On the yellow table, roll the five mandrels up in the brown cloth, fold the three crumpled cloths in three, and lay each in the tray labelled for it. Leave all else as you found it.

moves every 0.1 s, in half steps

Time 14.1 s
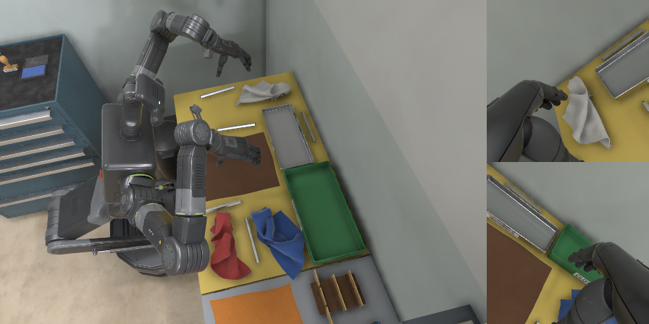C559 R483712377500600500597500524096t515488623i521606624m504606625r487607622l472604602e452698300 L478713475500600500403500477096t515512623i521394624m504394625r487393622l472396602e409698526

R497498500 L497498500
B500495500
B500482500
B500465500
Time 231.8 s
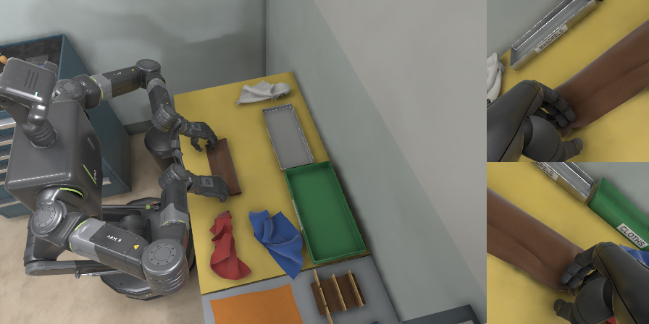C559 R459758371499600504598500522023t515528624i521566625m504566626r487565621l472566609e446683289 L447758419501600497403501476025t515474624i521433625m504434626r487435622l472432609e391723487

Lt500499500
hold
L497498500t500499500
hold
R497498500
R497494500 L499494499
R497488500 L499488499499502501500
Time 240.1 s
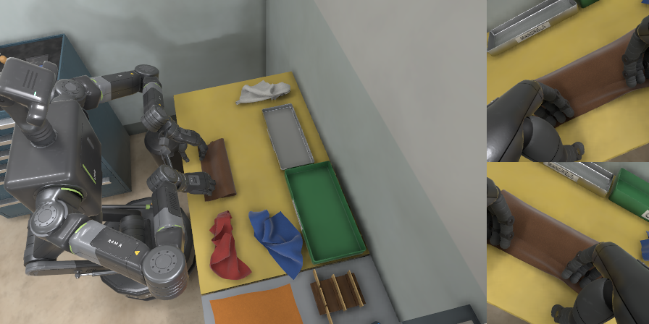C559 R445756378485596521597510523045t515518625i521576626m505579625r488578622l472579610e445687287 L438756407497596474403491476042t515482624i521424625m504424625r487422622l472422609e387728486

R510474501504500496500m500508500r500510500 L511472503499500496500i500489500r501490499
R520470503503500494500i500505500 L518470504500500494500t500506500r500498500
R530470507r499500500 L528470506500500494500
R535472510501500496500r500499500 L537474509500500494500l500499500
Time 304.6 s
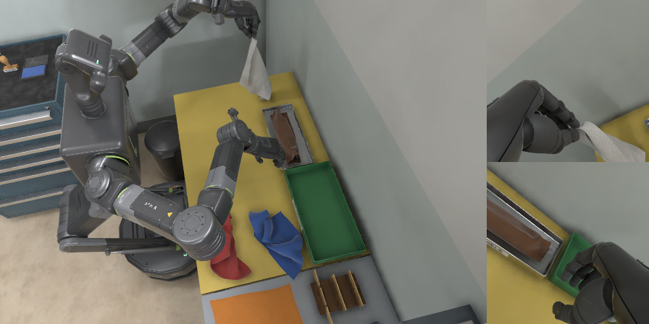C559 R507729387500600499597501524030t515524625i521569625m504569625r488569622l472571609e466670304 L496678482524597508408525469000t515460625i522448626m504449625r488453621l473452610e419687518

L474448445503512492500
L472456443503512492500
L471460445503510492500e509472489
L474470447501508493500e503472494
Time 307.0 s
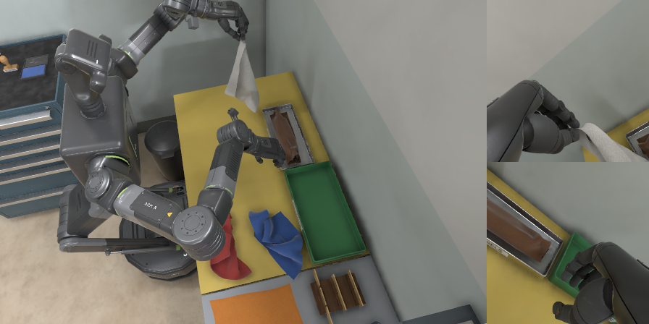C559 R507729387499600500597501524030t515524625i521569625m504569625r488569622l472571609e466670304 L488667465533594506408534481000t515460625i522448626m504449625r488453621l473452610e422677514

hold
hold
hold
hold
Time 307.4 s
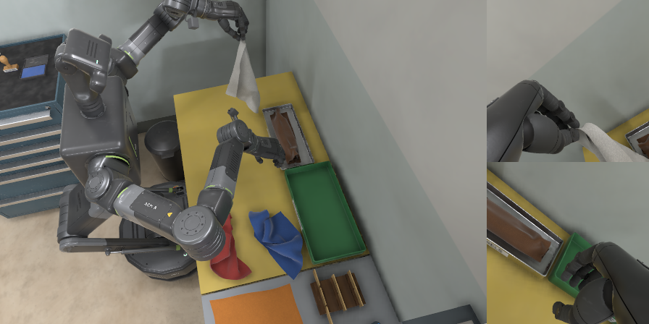C559 R507729387499600500597501524030t515524625i521569625m504569625r488569622l472571609e466670304 L488667465533594506408534481000t515460625i522448626m504449625r488453621l473452610e422677514

hold
hold
hold
hold
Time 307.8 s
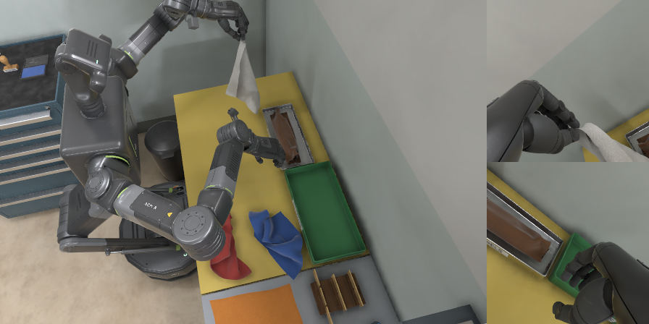C559 R507729387499600500597501524030t515524625i521569625m504569625r488569622l472571609e466670304 L488667465533594506408534481000t515460625i522448626m504449625r488453621l473452610e422677514

hold
hold
hold
hold
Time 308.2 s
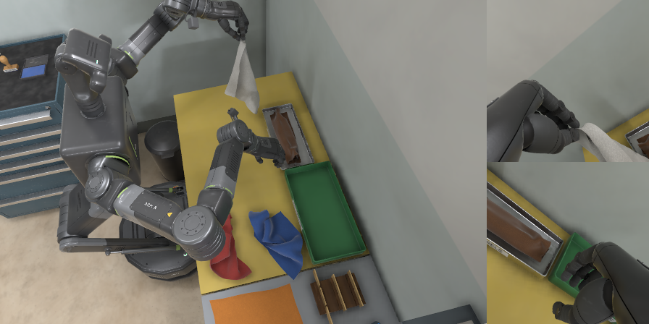C559 R507729387499600500597501524030t515524625i521569625m504569625r488569622l472571609e466670304 L488667465533594506408534481000t515460625i522448626m504449625r488453621l473452610e422677514

hold
hold
hold
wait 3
R496496507506500503500
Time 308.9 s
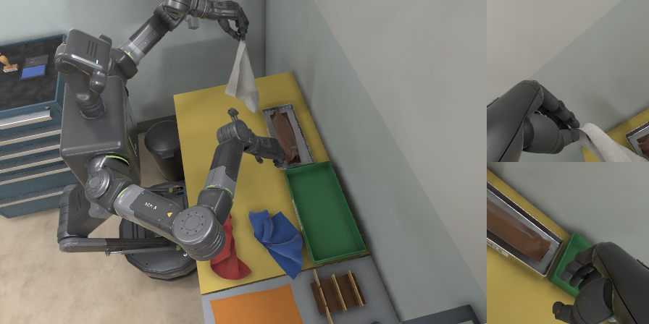C559 R507729387499600500597501524030t515524625i521569625m504569625r488569622l472571609e466670304 L488667465533594506408534481000t515460625i522448626m504449625r488453621l473452610e422677514

R491496514511500506500
R490496521518500507500
R487494527521498510500
R484494532527498513500
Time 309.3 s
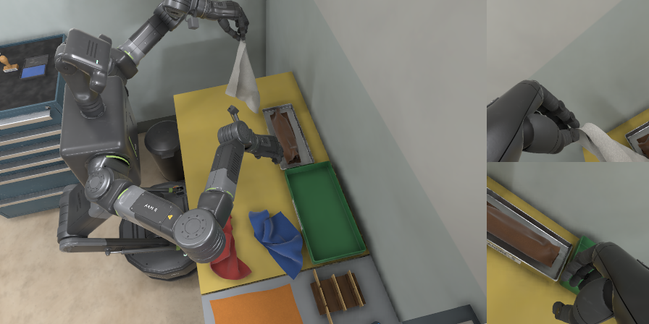C559 R505729392494599511597503525030t515524625i521569625m504569625r488569622l472571609e466672303 L488667465533594506408534481000t515460625i522448626m504449625r488453621l473452610e422677514

R483492539530498516500
R480494545535500519500
R480492548538500519500
R478494549539500520500
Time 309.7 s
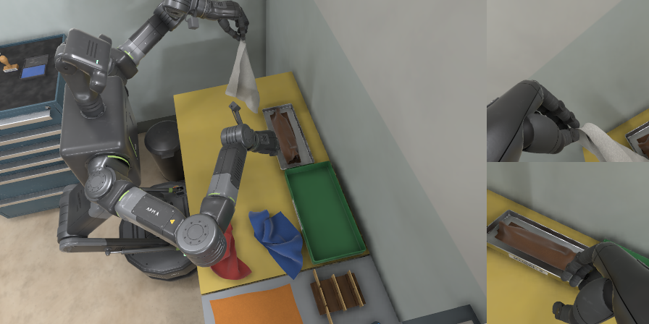C559 R501728402482593534596509526030t515524625i521569625m504569625r488569622l472571609e466676302 L488667465533594506408534481000t515460625i522448626m504449625r488453621l473452610e422677514

R477494551539498520500
R477494551539498520500
R477494551541498519500e503528497
R477496551541500519500
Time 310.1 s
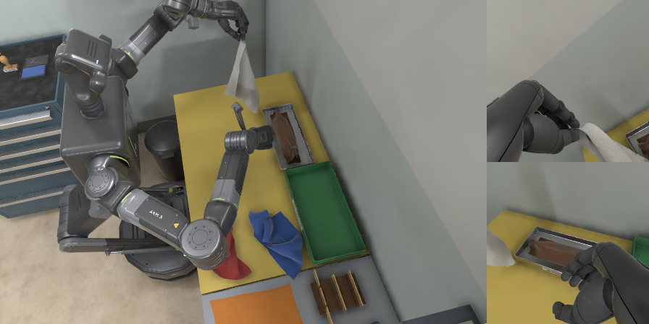C559 R496726412470578556594514531030t515524625i521569625m504569625r488569622l472571609e467682301 L488667465533594506408534481000t515460625i522448626m504449625r488453621l473452610e422677514

R477496551539500520500
R476496552539498520500
R477496554539498520500
R477498554539498520500
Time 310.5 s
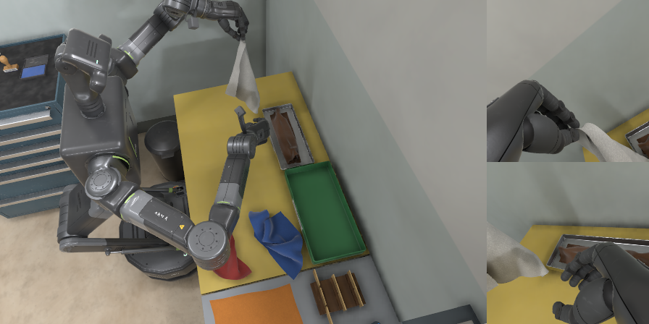C559 R492725423461556573592518536030t515524625i521569625m504569625r488569622l472571609e469689302 L488667465533594506408534481000t515460625i522448626m504449625r488453621l473452610e422677514

R477498554539500520500
R477498554539500520500
R476498552539500520500
R477498551538498519500
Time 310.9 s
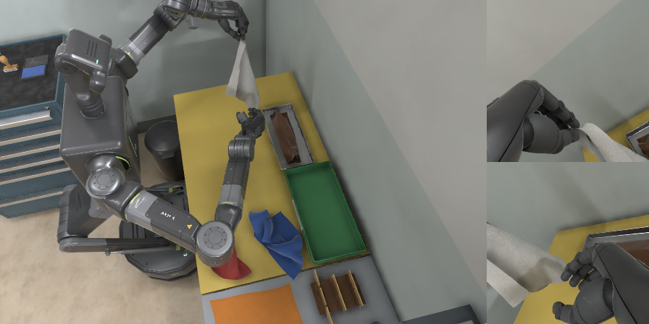C559 R488724434455530584589520541030t515524625i521569625m504569625r488569622l472571609e470699306 L488667465533594506408534481000t515460625i522448626m504449625r488453621l473452610e422677514

R478498546534498517500
R481498541531500514500
R481498535527500513500
R486500528521500510500
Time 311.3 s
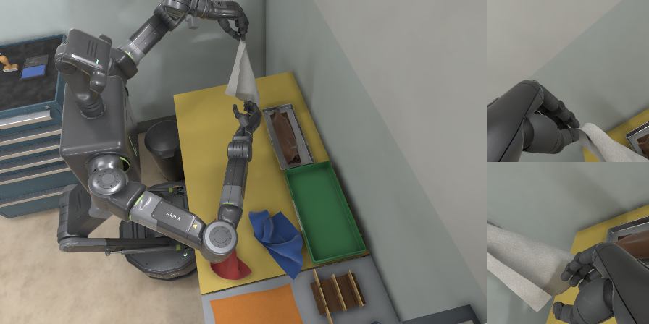C559 R485723441452511587587520545030t515524625i521569625m504569625r488569622l472571609e470712312 L488667465533594506408534481000t515460625i522448626m504449625r488453621l473452610e422677514

R488498523515500507500
hold
R496498504
R499496499501500501500
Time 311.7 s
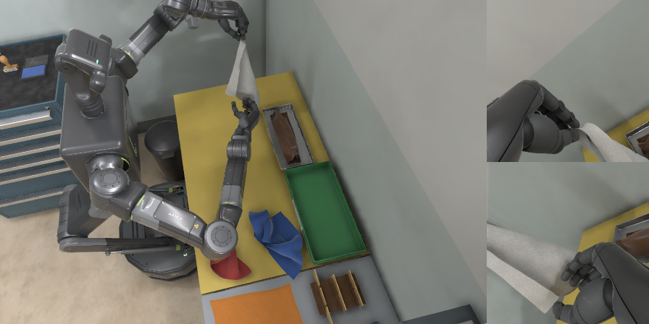C559 R483723444452504588586520547030t515524625i521569625m504569625r488569622l472571609e470718314 L488667465533594506408534481000t515460625i522448626m504449625r488453621l473452610e422677514

R499498499
hold
hold
R494498506
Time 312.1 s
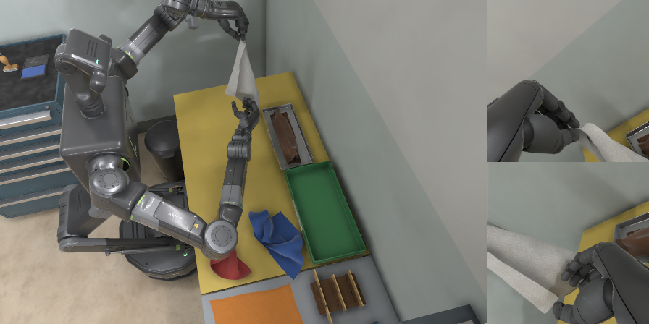C559 R483723444452503587586520547030t515524625i521569625m504569625r488569622l472571609e470717314 L488667465533594506408534481000t515460625i522448626m504449625r488453621l473452610e422677514

R490498513
R484498521
R483498525
R481498530
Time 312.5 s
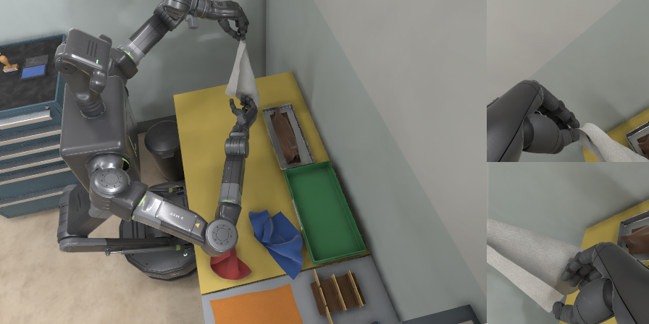C559 R481723448452503587586520547030t515524625i521569625m504569625r488569622l472571609e469722318 L488667465533594506408534481000t515460625i522448626m504449625r488453621l473452610e422677514

R481498530
R481500530
R481500527
R481498524
